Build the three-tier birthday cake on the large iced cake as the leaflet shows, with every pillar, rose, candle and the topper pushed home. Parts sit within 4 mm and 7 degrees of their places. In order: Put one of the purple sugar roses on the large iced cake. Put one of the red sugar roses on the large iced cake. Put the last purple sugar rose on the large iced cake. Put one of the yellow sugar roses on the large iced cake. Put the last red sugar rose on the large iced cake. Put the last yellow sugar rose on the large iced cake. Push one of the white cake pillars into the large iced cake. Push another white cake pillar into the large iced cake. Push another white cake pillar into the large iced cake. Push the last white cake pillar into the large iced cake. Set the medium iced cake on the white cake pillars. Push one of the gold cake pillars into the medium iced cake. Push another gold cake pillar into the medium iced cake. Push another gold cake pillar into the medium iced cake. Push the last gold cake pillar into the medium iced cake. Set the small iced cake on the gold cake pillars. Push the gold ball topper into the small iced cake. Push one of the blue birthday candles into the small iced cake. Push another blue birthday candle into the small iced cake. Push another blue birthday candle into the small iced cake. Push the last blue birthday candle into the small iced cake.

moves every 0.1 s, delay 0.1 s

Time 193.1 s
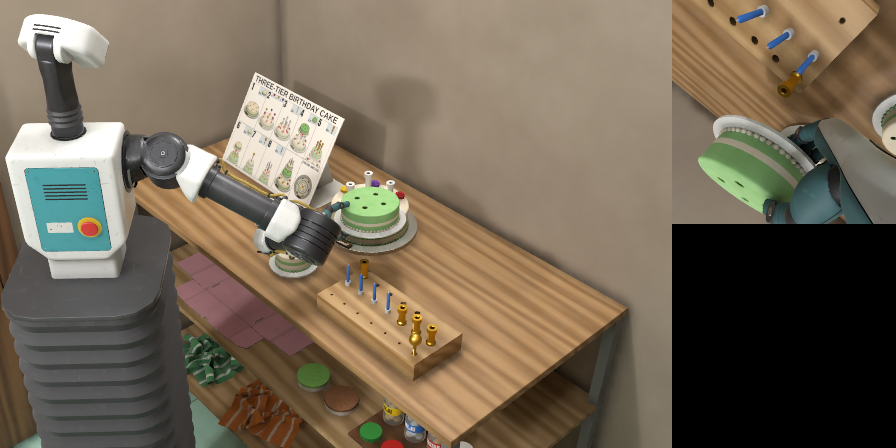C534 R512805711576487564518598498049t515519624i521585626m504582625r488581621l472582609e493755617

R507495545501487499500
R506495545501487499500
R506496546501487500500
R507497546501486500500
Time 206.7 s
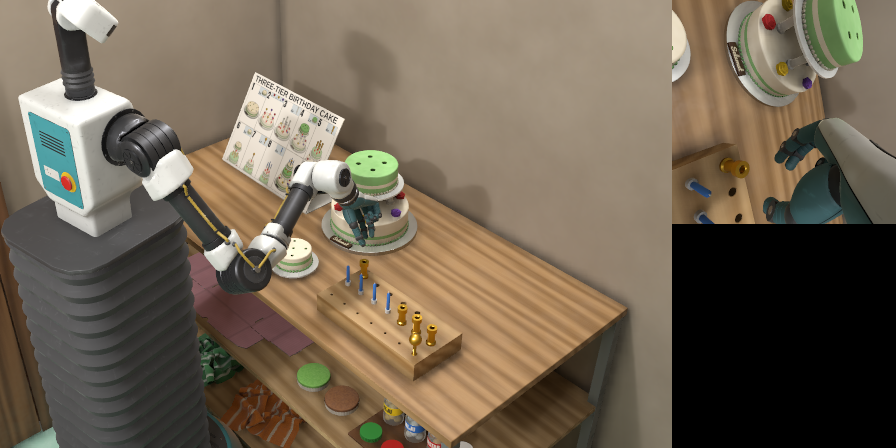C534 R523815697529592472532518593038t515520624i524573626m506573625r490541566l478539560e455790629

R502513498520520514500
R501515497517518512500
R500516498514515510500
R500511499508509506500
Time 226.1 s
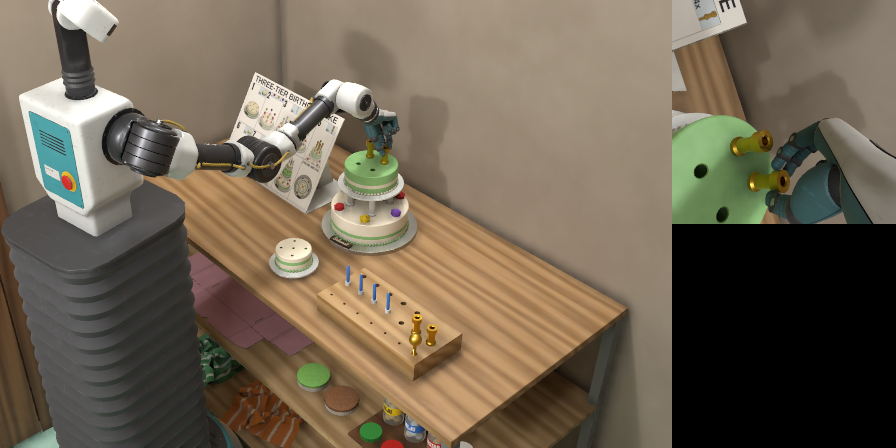C534 R537793772533594490530500595025t515526625i524566626m507566626r490541561l478541554e456762703

Rt500499500m500503500l501498503
R498491499t500497500i500503500m500504500r500500502l501499503
R498480499r500500502l500500502
R500474490500500500500t500498500
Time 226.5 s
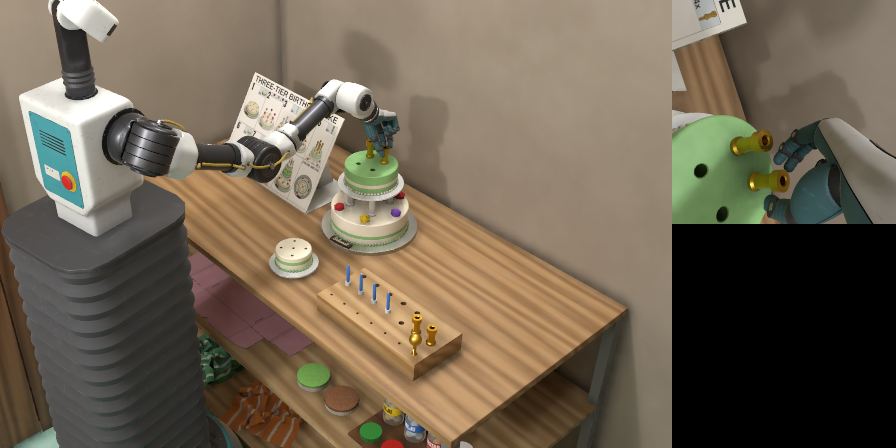C534 R537791772533594490530500595036t515521625i524572626m507572626r490541563l479539558e456761704

R501477474500499502500r500500502l500500501
R504487457501499504500r500499501
R506495447501498504500r500499501
R506504442501498504500
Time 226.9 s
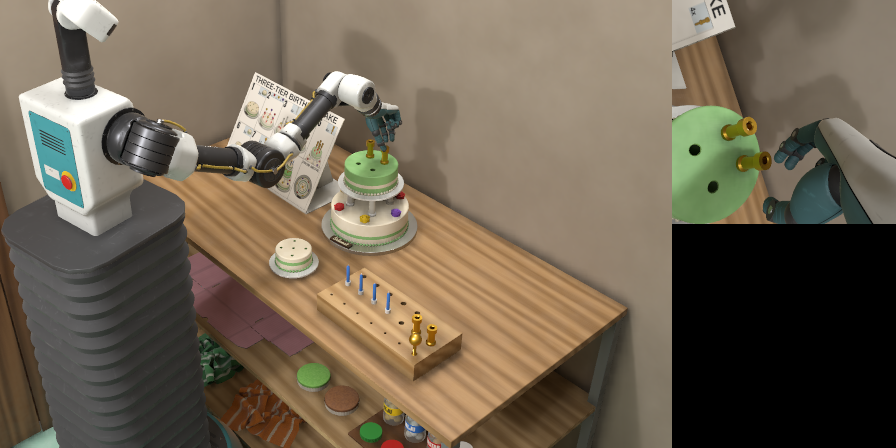C534 R538784763532594491529500596038t515520625i524573626m507574626r490541565l479539559e459765698

R506508442501498505500
R505510443501498505500
R505511444501498505500
R505513443500498505500
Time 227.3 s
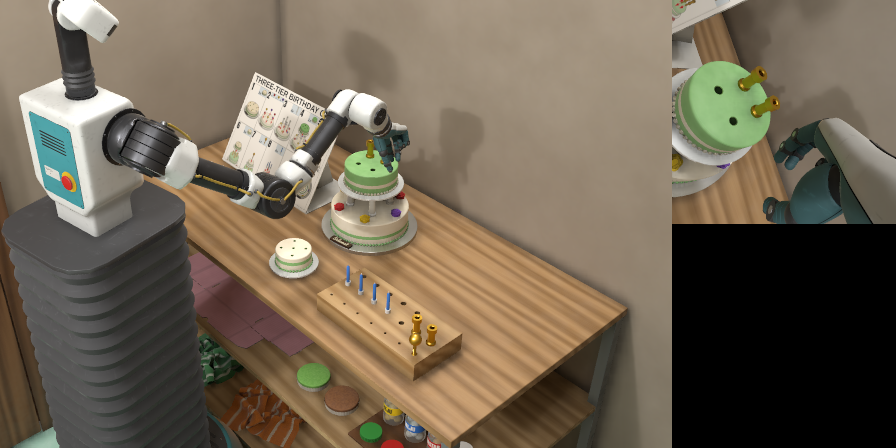C534 R541787741526596493526500597038t515520625i524573626m507574626r490540566l479539559e466774679

R506513443501498505500
R506514444501498505500
R506514445501498504500
R506515444501498504500
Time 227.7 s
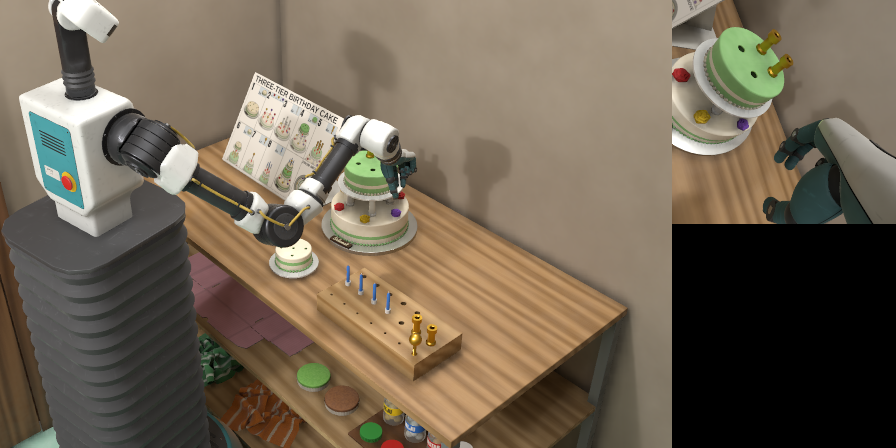C534 R544793718520598495523500597038t515520625i524573626m507574626r490540566l479539559e472777653

R505515445501498505500
R505517445501498505500
R506517446501498504500
R506518445501498504500
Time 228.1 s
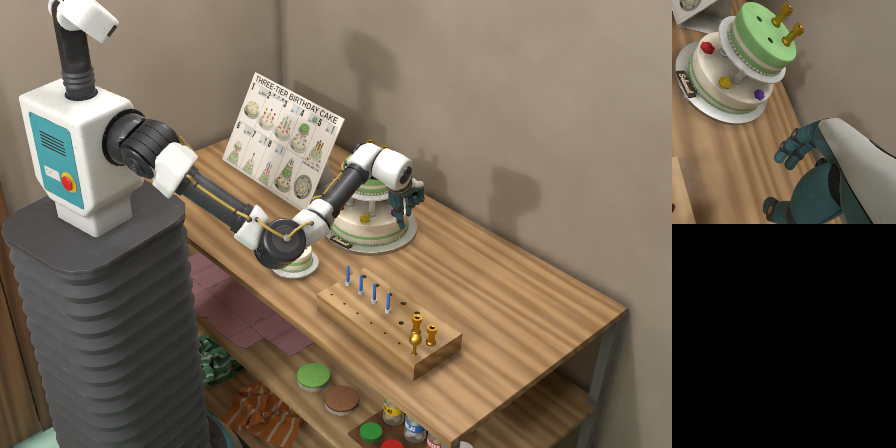C534 R547801696514599496520501598038t515520625i524573626m507574626r490540566l479539559e475768626

R505517446501498505500
R505518446501498505500
R506519446501498504500
R505520448501498504500
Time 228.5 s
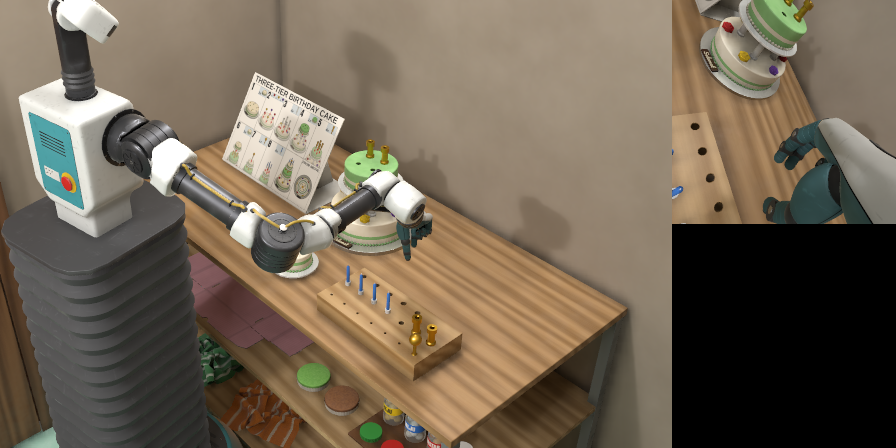C534 R550810671508600498517501599038t515520625i524573626m507574626r490540566l479539559e476751607

R504519450501498504500
R503518455501498504500
R503517462501498503500
R502515470500499503500
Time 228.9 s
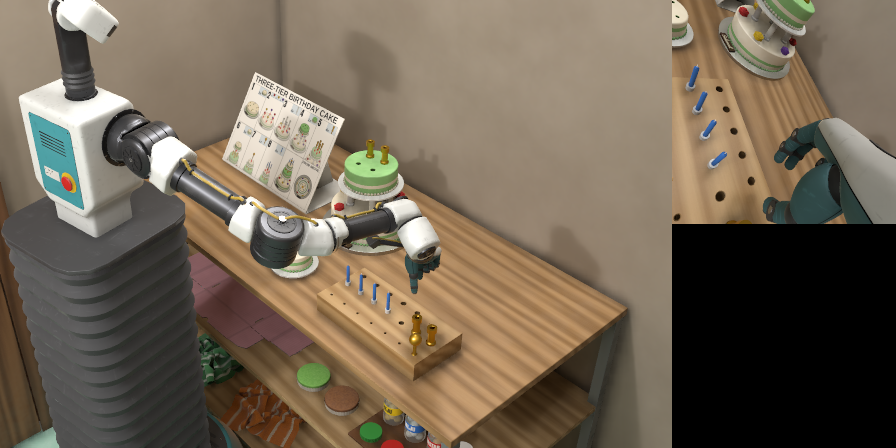C534 R553818652503600500514500599038t515520625i524573626m507574626r490540566l479539559e476750607

R500513478500499502500
R499510486
hold
hold
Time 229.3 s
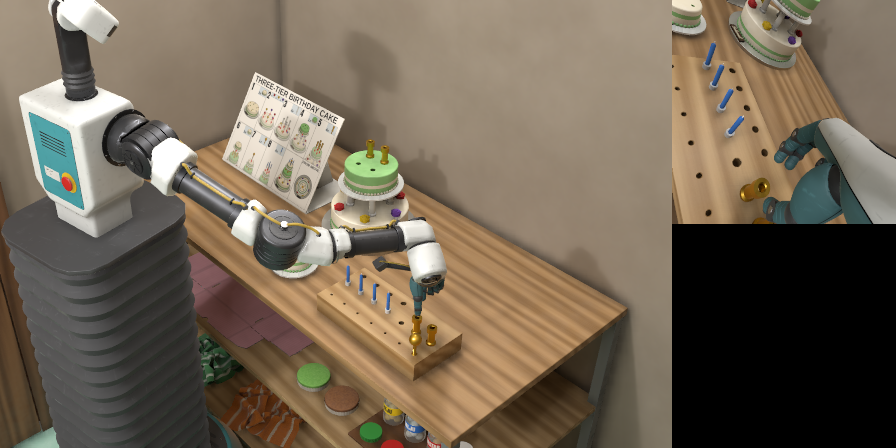C534 R554823644500600501513499599038t515520625i524573626m507574626r490540566l479539559e477754610

hold
hold
hold
R497497501
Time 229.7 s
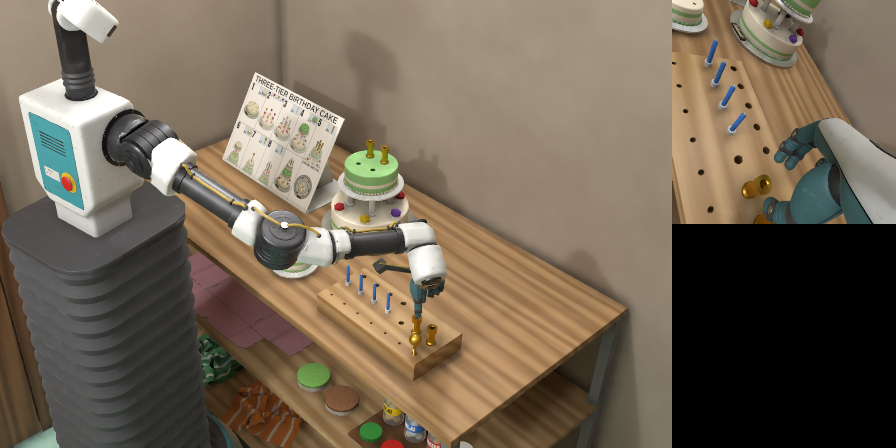C534 R554823643500600500513500599038t515520625i524573626m507574626r490540566l479539559e477754611

hold
hold
hold
R496511502t500506500i499494500m500494500
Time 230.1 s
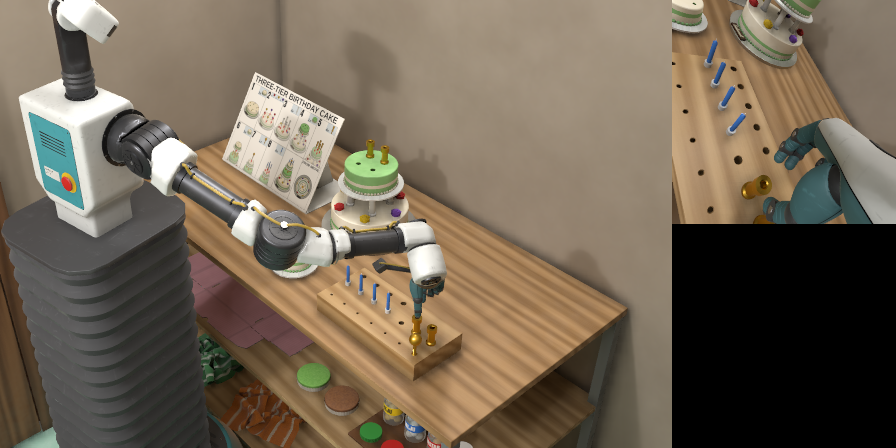C534 R554823643500600500513500599038t515520625i524573626m507574626r490540566l479539559e476754610

R496522502
R496525503t500505500i500493500m500494500
R498517502t500505500i500494500m500494500
R497508501t500505500i500494500m500494500
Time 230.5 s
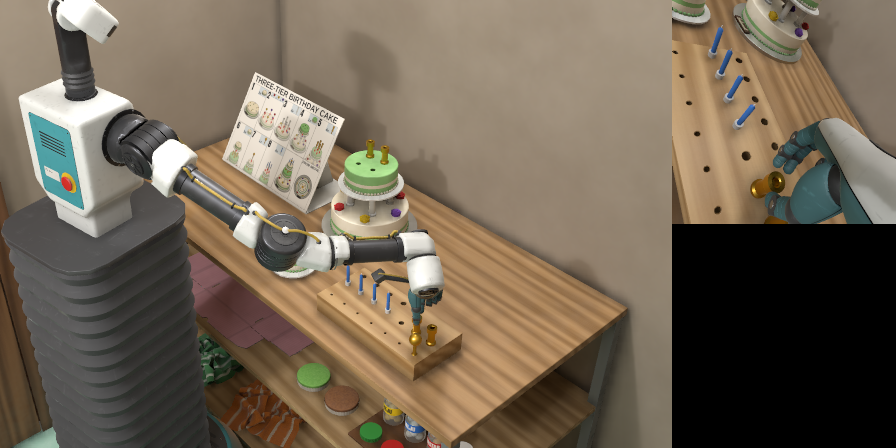C534 R553832644500600500513500599024t515527625i524565626m507566626r490540566l479539559e477760617

R497502501t500505500i500493500m500494500
R497498500t500500499i500493499m500493499
Rt500504499i500497499m499498499
Rt501510497i499498498m499498498r500500499l500500499
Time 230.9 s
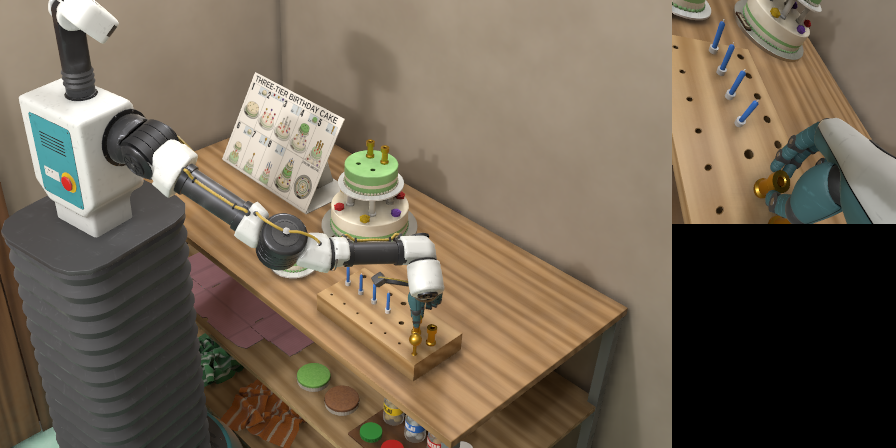C534 R553833644500600500513500599019t515527625i524560626m507561626r490540566l479539559e477760618

Rt501516496i499497498m499497498r500500497l501500497
Rt501513497m500495498
R497493501t501509498m500495498r500500497l501501497
R497485501t501507498m500496498r500500497
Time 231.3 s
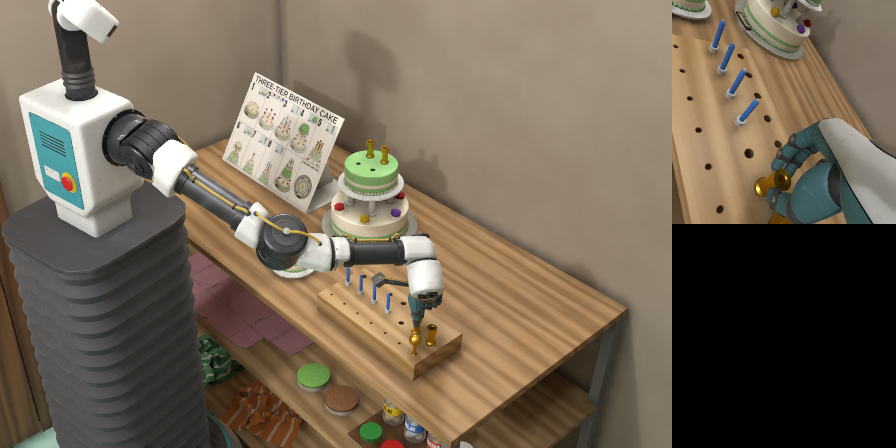C534 R553833644500600500513500599017t515530624i524561625m506562626r491540562l479539556e477760617

R497474501t500506498i499496499l500500498
R498464501t500506499m500497499r500500497l500500498
R496458509500499500500t500506499i499497499r499501498
R493454521500498500500t500505499l500501499
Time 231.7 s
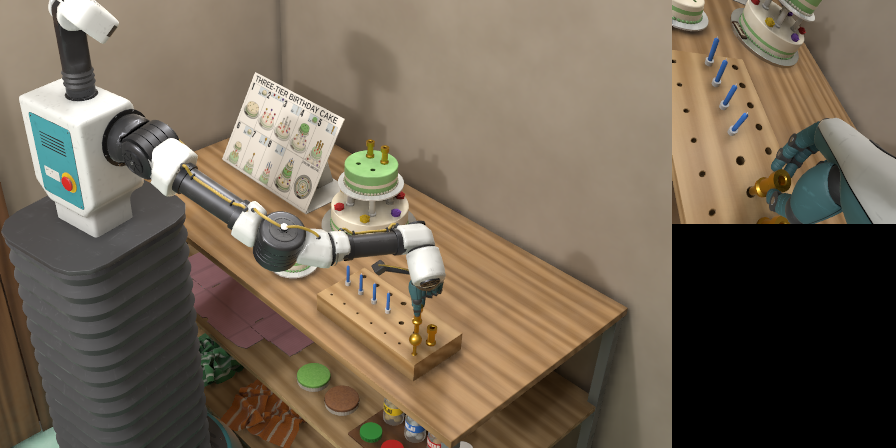C534 R553821645500600500513500599018t515529624i524561625m506562625r490541559l479540553e476752609

R489456533500497500500
R487460541500497500500
R486465545500497500500i500498500m500498499r500501501l500500501
R486468548501497500500
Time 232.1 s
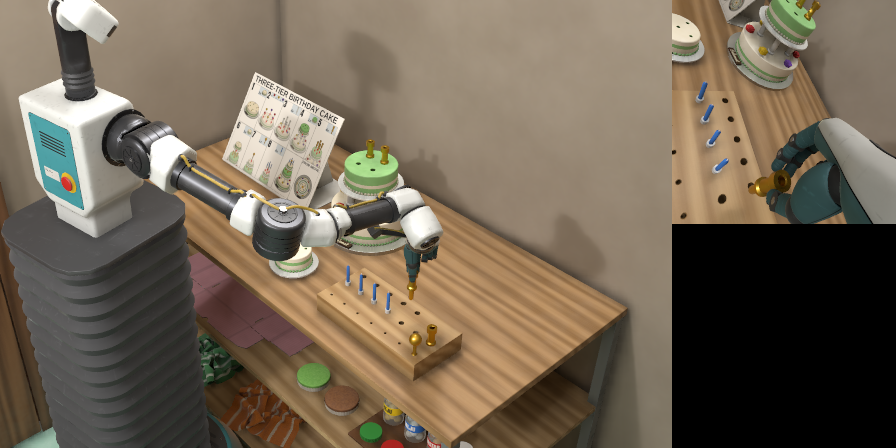C534 R549806660500600499509500600018t515529624i524561625m506562625r490541559l478541553e477742605

R486470549501496500500r500500501
R486473550501496501500
R486474551500496500500
R485476552500496500500
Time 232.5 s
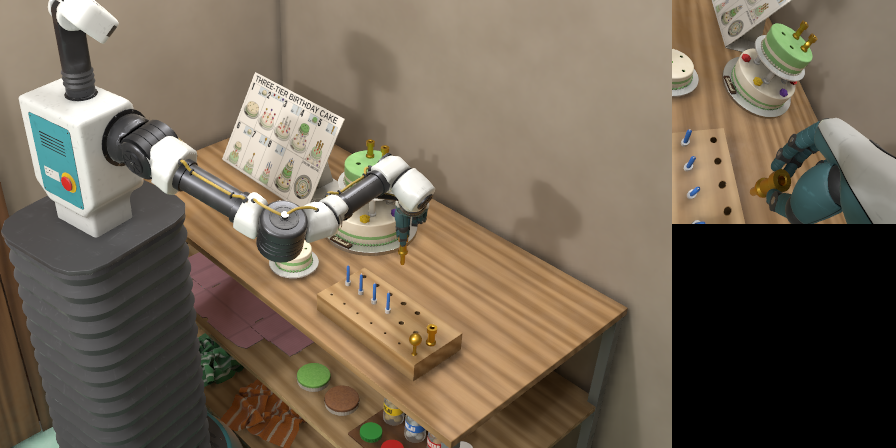C534 R543795680500600500503500600018t515529624i524561626m506563625r490541560l478541554e478751612

R486477552500496500500i499497499l501500501
R486478553500496500500
R485479553500496500500
R485481553500496500500
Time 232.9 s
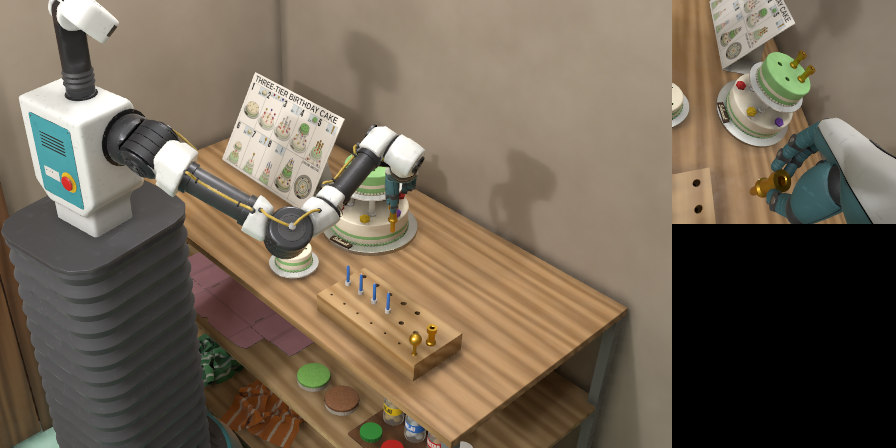C534 R538786701500600500498500600018t515529624i524561626m506563625r490541560l479541555e480763632

R485482553500496500500
R485482553500495500500
R485483553500495500500
R485485553500496499500
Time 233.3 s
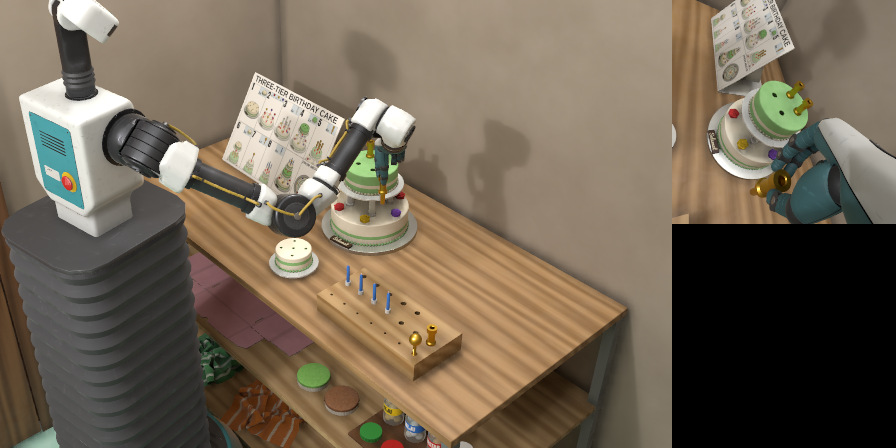C534 R532780722500600500491500600018t515529624i523561626m506563625r490541560l479541555e479767658

R484486554500496499500
R484487554500496499500
R485489554500496500500
R485492555500496500500
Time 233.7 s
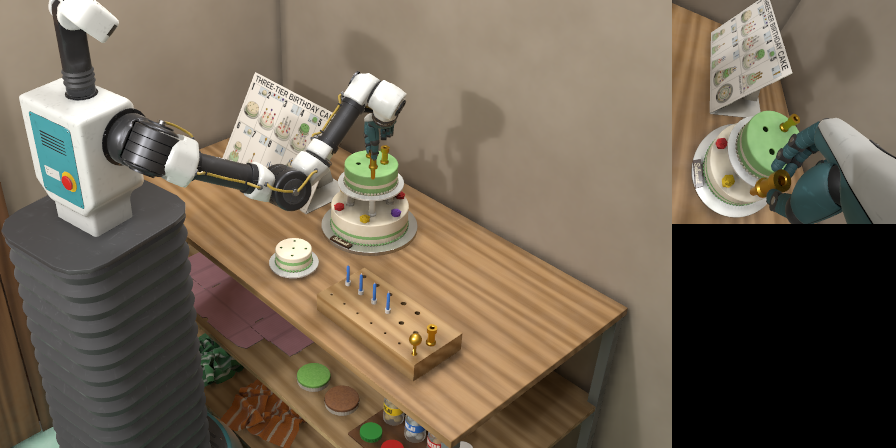C534 R526775744500600500486500599018t515529624i523561626m506563625r490541560l479541555e474762681

R485495552500496499500
R485499548501496499500
R487504542501496499500
R490509534
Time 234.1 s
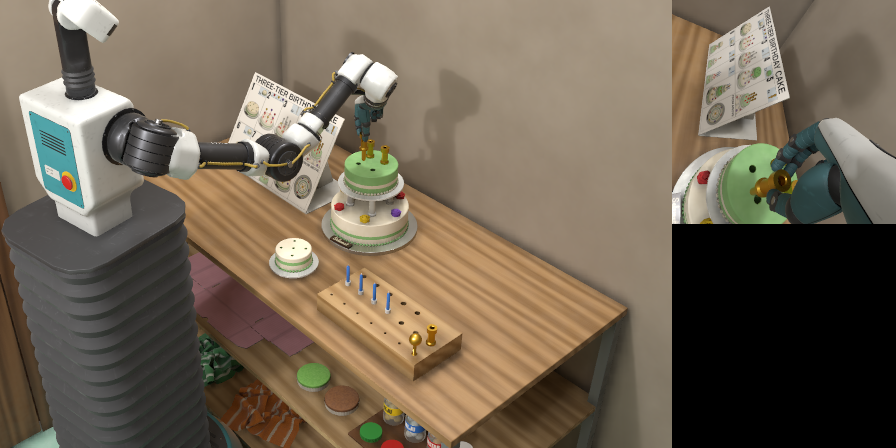C534 R521776764500600500480500598018t515529624i523561626m506563625r490541560l479541555e468753697

R493513524500498500500
R495515513
R497512506
hold
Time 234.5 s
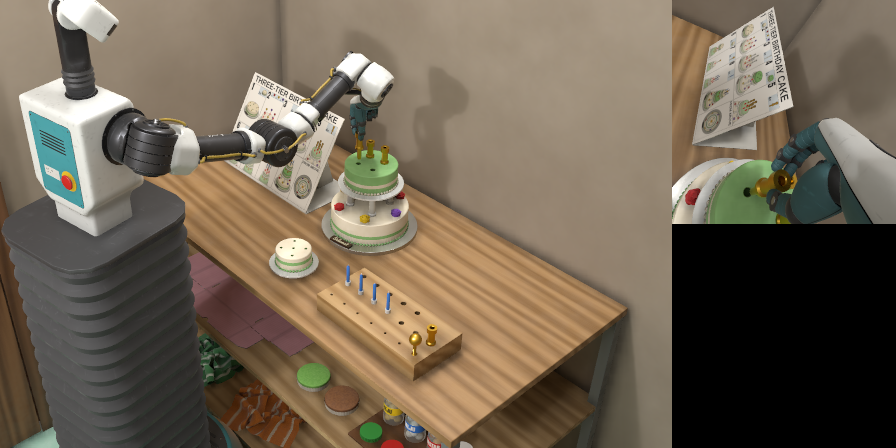C534 R519782771500600500478500598018t515529624i523561626m506563625r490541560l479541555e466750701

R498499500
hold
hold
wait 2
R498499499
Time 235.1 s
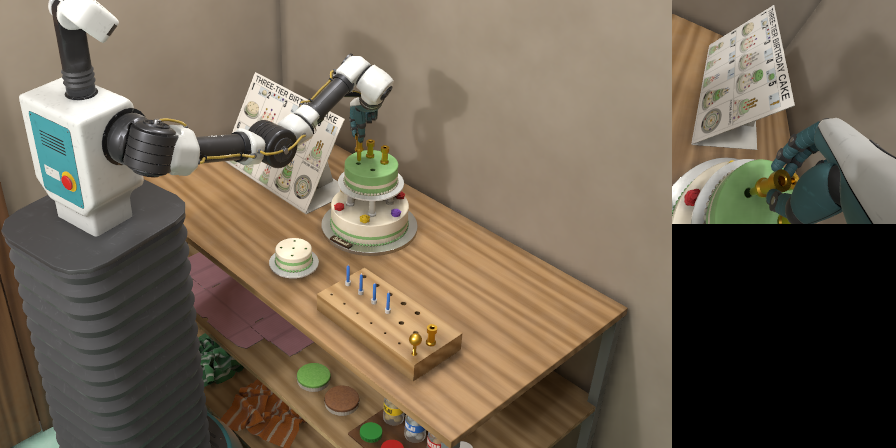C534 R519782771500600500478500598018t515529624i523561626m506563625r490541560l479541555e466750701

hold
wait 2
R498499499
R497500498
R497502498
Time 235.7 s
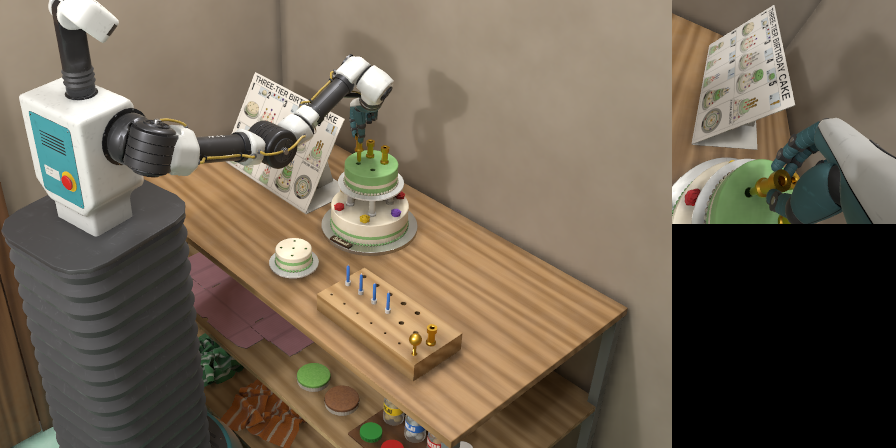C534 R519782771500600500478500598018t515529624i523561626m506563625r490541560l479541555e465751701

R498502499
R498504500
R498506500
hold
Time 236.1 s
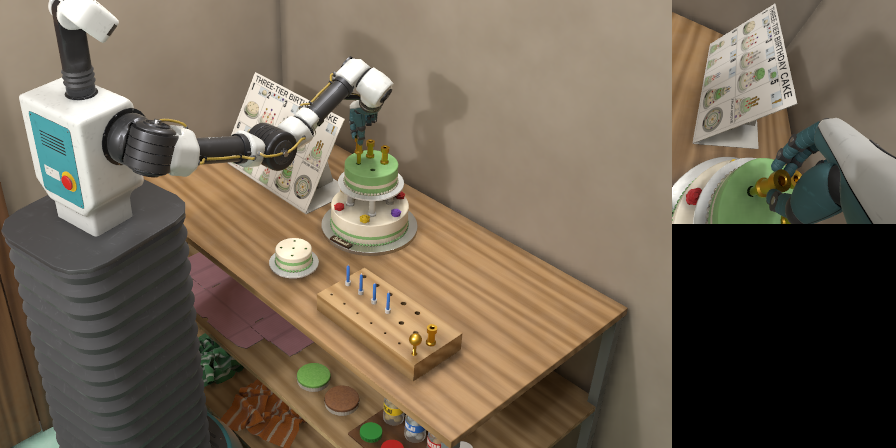C534 R519784770500600500478500598018t515529624i523561626m506563625r490541560l479541555e465752701

hold
hold
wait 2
R498507499
R498515499
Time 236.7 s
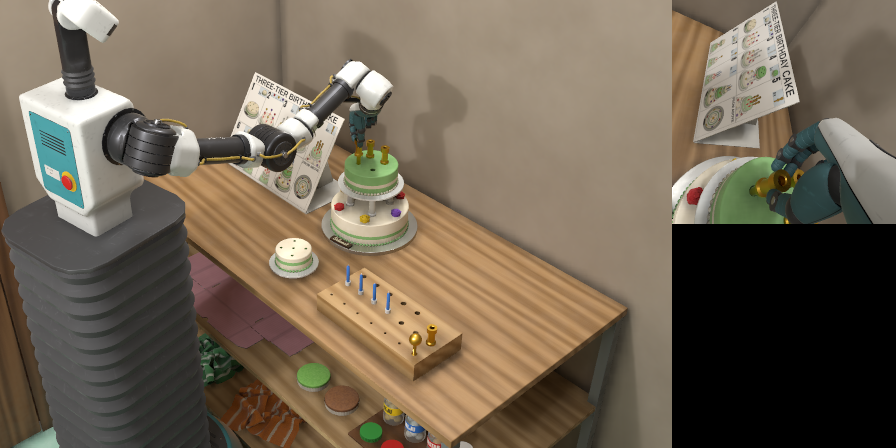C534 R519786770500600500478500598018t515529624i523561626m506563625r490541560l479541555e465753700

R498518499
R498514500
R498507500
hold
